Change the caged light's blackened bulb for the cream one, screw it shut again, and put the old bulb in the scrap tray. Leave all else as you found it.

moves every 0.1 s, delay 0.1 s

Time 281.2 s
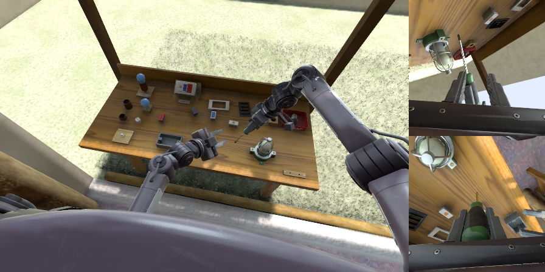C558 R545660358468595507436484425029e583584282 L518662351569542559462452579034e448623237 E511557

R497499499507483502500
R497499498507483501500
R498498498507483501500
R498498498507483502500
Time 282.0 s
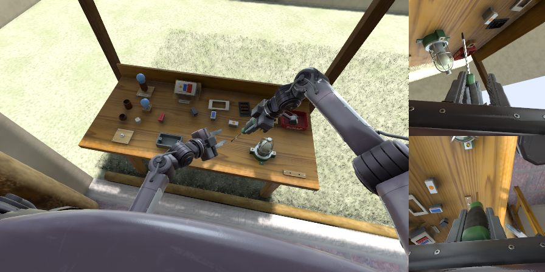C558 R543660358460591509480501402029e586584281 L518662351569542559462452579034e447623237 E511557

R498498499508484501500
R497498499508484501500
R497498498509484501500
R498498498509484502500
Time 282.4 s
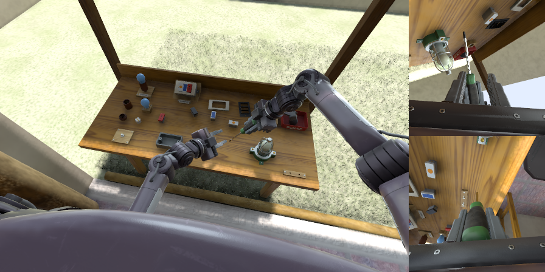C558 R542660358457590509506513401029e587583281 L518662351569542559462452579034e447623237 E511557

R498498498509484501500
R498498499509484501500
R497498499509484501500
R497498499509485501500
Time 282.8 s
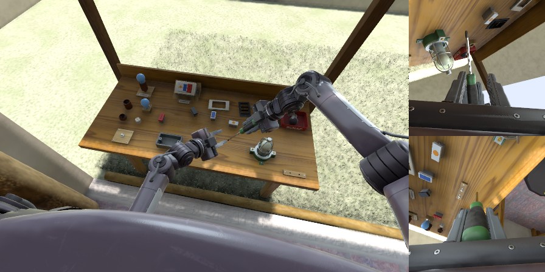C558 R541659358452587510529527408029e589583280 L518662351569542559462452579034e447623237 E511557

R497498498510485501500
R498498498510485501500
R498499498510485501500
R497498499510485501500
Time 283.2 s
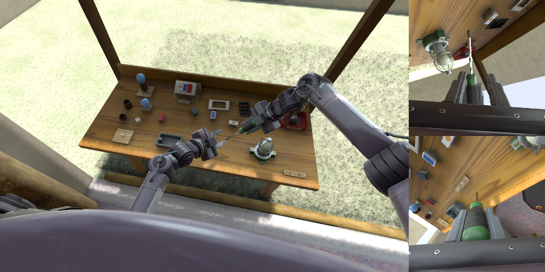C558 R540659358448585512551542425029e591582279 L518662351569542559462452579034e447623237 E511557

R497498499510485501500
R498498498510485500500
R498498498511485500500
R497498498511485501500
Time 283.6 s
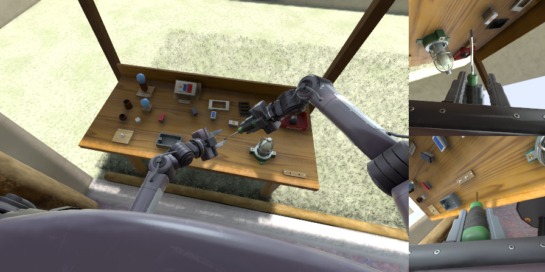C558 R540659358445583512565551443029e592581279 L518662351569542559462452579034e447623237 E511557

R497498498510485501500
R498498499511485501500
R497498499511485501500
R497498498511486500500
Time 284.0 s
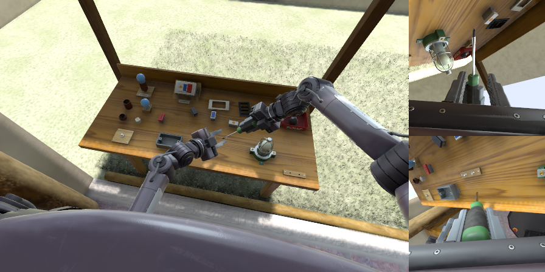C558 R539659358441580512574559469029e592581279 L518662351569542559462452579034e447623237 E511557

R497498498512486500500
R498498498512486501500
R498498499512486501500
R498498499512486500500
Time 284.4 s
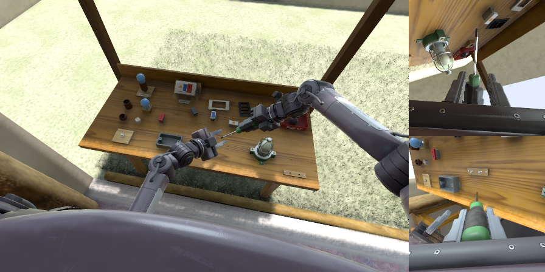C558 R538658358438577513578563497029e594580278 L518662351569542559462452579034e447623237 E511557

R497498498511488500500
R497498498510489501500
R498499498509490500500
R499499499507492500500
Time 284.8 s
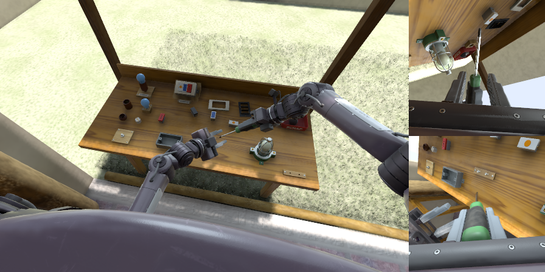C558 R537658358435575514576562522029e595579278 L518662351569542559462452579034e447623237 E511557

R499499498504496500500
hold
hold
R499498499
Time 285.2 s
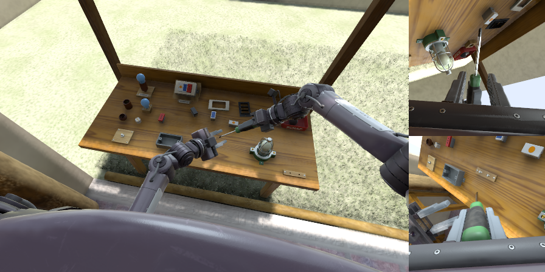C558 R537658358435574514575560529029e595579278 L518662351569542559462452579034e447623237 E511557

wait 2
L507504507501501499484
L516509514
L520512517500501500500e515500525
L520512516500501500484
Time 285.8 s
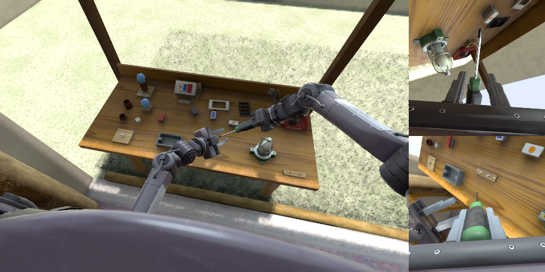C558 R537658358435574514575560529029e595579278 L522664355570541559462452579032e449624242 E511557

L516509512
L510505508
L504502503
hold
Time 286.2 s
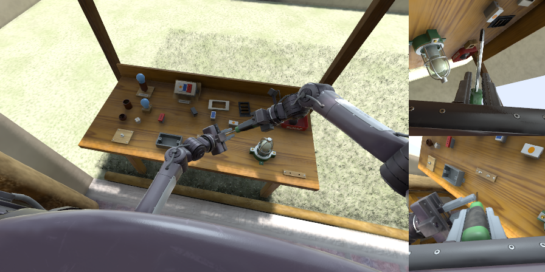C558 R537658358435574514575560529029e595579277 L529669361571541558463452579016e454623250 E511557

L499499499
L499499499500500500484
hold
hold
hold
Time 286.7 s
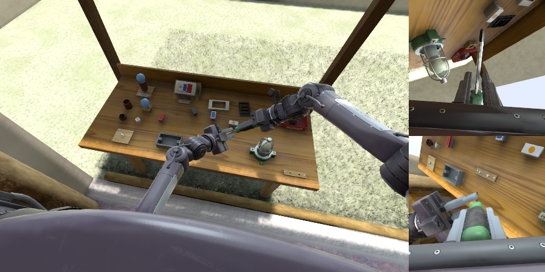C558 R537658358435574514575560529029e595579278 L529669361571541558463452579016e454623250 E511557

hold
L499499499
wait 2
R499499499500500500527
hold
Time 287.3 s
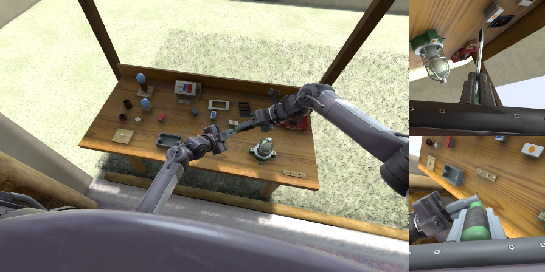C558 R537658358435574514575560529029e595579278 L529669361571541558463452579005e454623250 E511557

hold
hold
hold
hold
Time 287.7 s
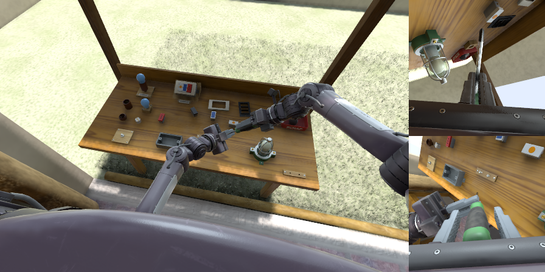C558 R537658358435574514575560529056e595579278 L529669361570541558463452579005e454623250 E511557

hold
hold
hold
R499499498
R499499497
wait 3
R507490497
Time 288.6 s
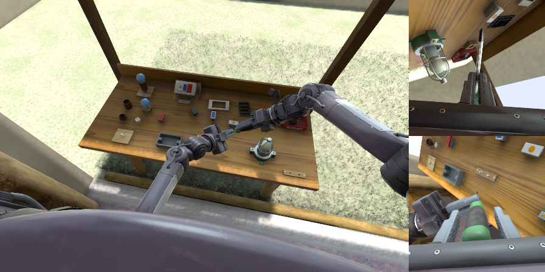C558 R537658358435574514575560529056e595579278 L529669361570541558463452579005e454623250 E511557

R516480495 L499500499500500501500
R523471494 L496503496499500504500
R528468492501499500524 L492506493498500508500
R534473489 L487511490497501512500
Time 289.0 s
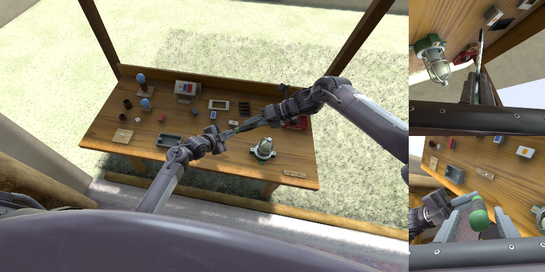C558 R545649356435574515575560529056e601575275 L528670360569545557465451580005e454623250 E511557

R538479488 L484515489497502515500
R542488486 L482516489496502517500
R544496485 L482516488495502517500
R536500487 L482516487495503517500
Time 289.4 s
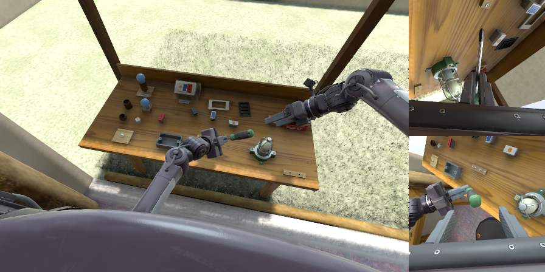C558 R563641351435574515574560530077e610570268 L521677356557563553480449583005e450624248 E511557

R525500491 L482516487495503517500
R511499494 L481516488495503516500
R502499497 L481515488494504516500
L481515487494504516500
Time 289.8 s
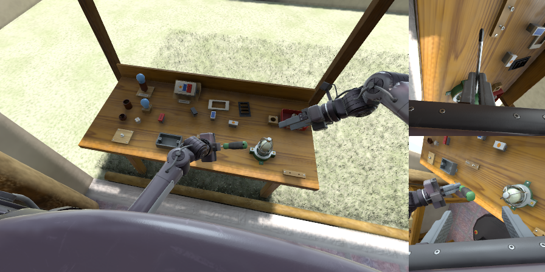C558 R573641348434574515574560530080e613568265 L513685350539581543499453589005e444624250 E511557

L481515488494504516500
L484516489493504515500
R499499499 L486517490493504514500
L489523492496503509500e504498511
